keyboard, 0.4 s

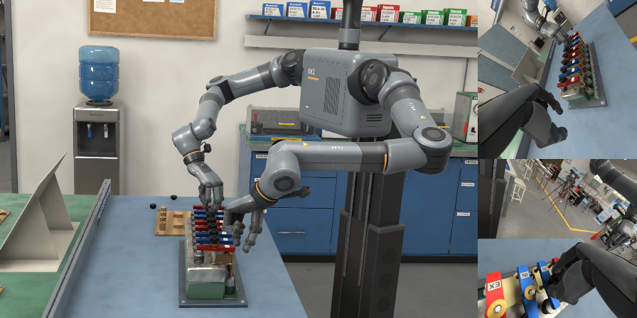R -60 539 1643, 0 100 0, 70 1 -72, 20, tips 17 29 124, 25 65 125, 6 65 125, -13 40 66. L 30 503 1263, -13 98 -11, 66 0 -75, 13, tips 16 -26 123, 25 -67 125, 6 -43 74, -13 -40 67. Base. Camera 719, 1 23 97, 100 -5 0

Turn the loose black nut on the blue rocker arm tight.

R> d1 f1 e35 x17 thumb 1 7 -3 index 0 -4 -2 middle 0 -2 -1 ring 0 0 -5
